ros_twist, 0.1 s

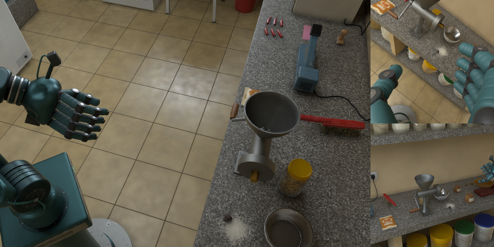R 298 -112 1315, 77 -32 -55, -17 -94 31, 82, tips 0 -56 145, 35 44 146, 12 44 146, -12 44 146, -35 44 146. Camera 282 -603 1867, 28 53 -80, 89 -46 0

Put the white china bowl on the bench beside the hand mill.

twist: {linear: {x: 0.049, y: -0.023, z: -0.043}, angular: {x: -0.19, y: 0.15, z: -0.09}}
gripper: {position: 0.063}
thumb: {thumb_x: 0.000, thumb_y: 0.020, thumb_z: -0.003}
index: {index_x: 0.000, index_y: -0.035, index_z: -0.001}
middle: {middle_x: 0.000, middle_y: -0.035, middle_z: -0.001}
ring: {ring_x: 0.000, ring_y: -0.035, ring_z: -0.001}
little: {little_x: 0.000, little_y: -0.035, little_z: -0.001}
